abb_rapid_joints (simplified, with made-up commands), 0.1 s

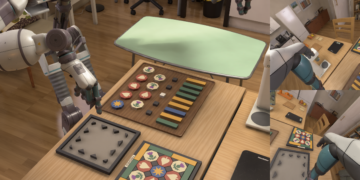R joints 70 70 -43 130 53 -79 53, 621 -309 261, 0 0 -100, 100 0 0, 85, tips 21 -14 152, 22 129 153, 8 55 93. L joints 93 49 -31 106 58 -105 33, 740 325 499, 0 0 -100, -100 0 0, 119, tips 22 14 152, 30 -130 154, 6 -130 154. Torso joints 465. Camera 1594 -889 1135, -62 52 -59, 65 76 -1
T_ROB_R: MoveAbsJ [69.9,70.2,-42.9,129.8,52.6,-78.9,52.6], v10, fine, tool0;
T_ROB_R: g_MoveTo 85.4;
T_ROB_R: Set_thumb [21.4,-13.9,151.8];
T_ROB_R: Set_index [21.9,129.3,152.6];
T_ROB_R: Set_middle [8.3,54.6,92.9];
T_ROB_L: MoveAbsJ [93.1,48.6,-31.0,105.6,58.0,-105.4,33.4], v10, fine, tool0;
T_ROB_L: g_MoveTo 119.0;
T_ROB_L: Set_thumb [21.5,13.7,151.9];
T_ROB_L: Set_index [29.9,-129.6,153.6];
T_ROB_L: Set_middle [5.8,-130.1,154.5];
Set_torso [465.0];

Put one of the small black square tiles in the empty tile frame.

T_ROB_R: MoveAbsJ [69.9,70.1,-43.0,129.9,52.6,-78.8,52.3], v10, fine, tool0;
T_ROB_R: g_MoveTo 84.1;
T_ROB_R: Set_thumb [21.2,-13.5,151.9];
T_ROB_R: Set_index [21.4,125.4,153.5];
T_ROB_R: Set_middle [8.2,54.5,92.7];
